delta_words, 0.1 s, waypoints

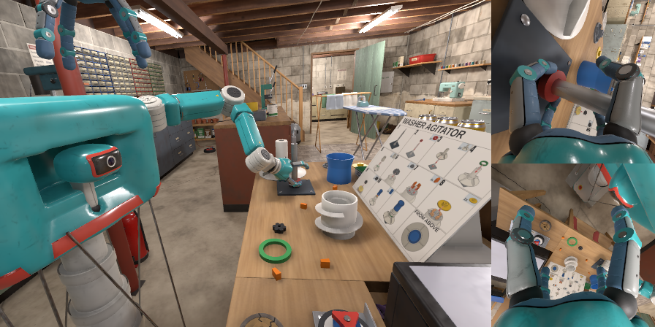R -198 -65 346, 0 100 0, 33 0 94, 126, tips 0 -73 123, 72 0 123, 0 72 123, -72 0 123. L 178 322 830, 71 48 52, -14 -62 77, 76, tips 0 50 123, 39 0 122, 0 -39 122, -50 0 123. Base. Camera 380, -2 30 95, 100 8 0

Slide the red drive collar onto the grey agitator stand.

R right 0 L right 0 open 2t500501500i503500501m500497501r500500500 B500500500
